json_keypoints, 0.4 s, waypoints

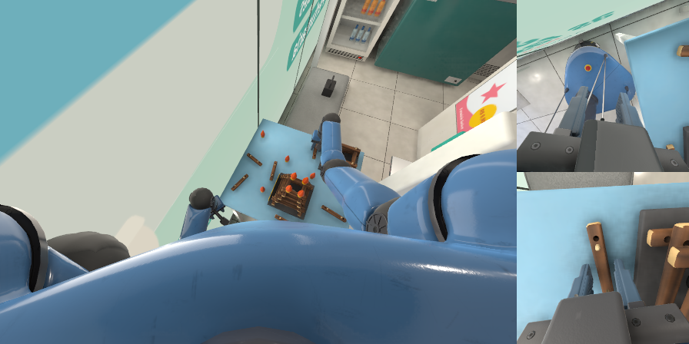R 585 -393 23, 0 0 -100, -37 -93 0, 33. L 265 161 84, 0 0 -100, 50 -86 0, 42. Base. Camera 90 -7 860, 41 -5 -91, -11 -99 0
{"right": {"points": [584.8, -392.6, 143.1, 594.4, -368.4, 23.0, 574.6, -417.5, 23.2]}, "left": {"points": [265.0, 161.0, 204.2, 280.9, 134.6, 84.2, 249.7, 188.2, 84.3]}, "base": [0.0, 0.0, 0.000]}

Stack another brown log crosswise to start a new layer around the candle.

{"right": {"points": [584.8, -392.7, 134.8, 588.2, -383.7, 14.8, 580.7, -402.3, 14.9]}, "left": {"points": [264.9, 161.0, 204.2, 280.9, 134.6, 84.2, 249.6, 188.2, 84.3]}}
